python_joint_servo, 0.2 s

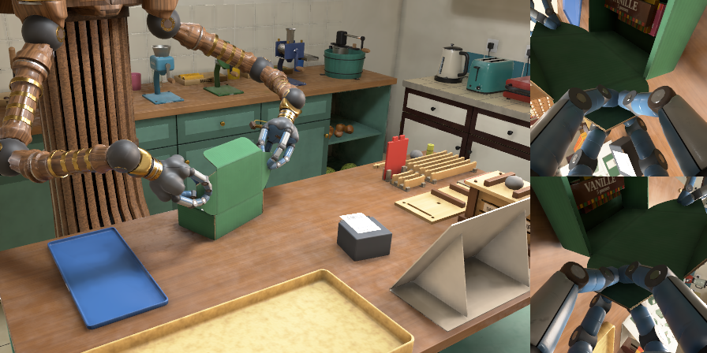R joints 56 46 -71 92 91 -75 -14, 732 -148 170, 14 80 -58, 77 28 57, 2, tips 0 -11 177, 10 -1 178, -1 11 178, -12 1 177. L joints 67 64 -96 102 102 -47 -5, 707 160 170, 27 -77 -58, -80 15 -58, 2, tips 0 10 177, 10 1 178, 0 -11 177, -11 -1 178. Torso joints 370. Base. Camera 1764 -1063 807, -61 69 -39, 75 67 2
right.servo_j([0.980, 0.806, -1.232, 1.599, 1.585, -1.304, -0.237])
right.gripper.move(0.002)
right.move_thumb(0.000, -0.011, 0.177)
right.move_index(0.010, -0.001, 0.178)
right.move_middle(-0.001, 0.011, 0.178)
right.move_ring(-0.012, 0.001, 0.177)
left.servo_j([1.172, 1.114, -1.682, 1.784, 1.775, -0.822, -0.085])
left.gripper.move(0.002)
left.move_thumb(0.000, 0.010, 0.177)
left.move_index(0.010, 0.001, 0.178)
left.move_middle(0.000, -0.011, 0.177)
left.move_ring(-0.011, -0.001, 0.178)
torso.move(0.370)
base.move(0.000, 0.000, 0.000)

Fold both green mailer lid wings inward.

right.servo_j([1.072, 0.733, -1.275, 1.743, 1.431, -1.223, -0.047])
right.gripper.move(0.000)
right.move_thumb(0.000, 0.014, 0.158)
right.move_index(-0.029, 0.000, 0.145)
right.move_middle(0.000, -0.027, 0.147)
right.move_ring(0.026, 0.000, 0.146)
left.servo_j([1.230, 1.145, -1.766, 1.913, 1.546, -0.658, 0.234])
left.gripper.move(0.000)
left.move_thumb(0.000, -0.014, 0.158)
left.move_index(-0.028, 0.000, 0.147)
left.move_middle(0.000, 0.025, 0.148)
left.move_ring(0.028, 0.000, 0.146)
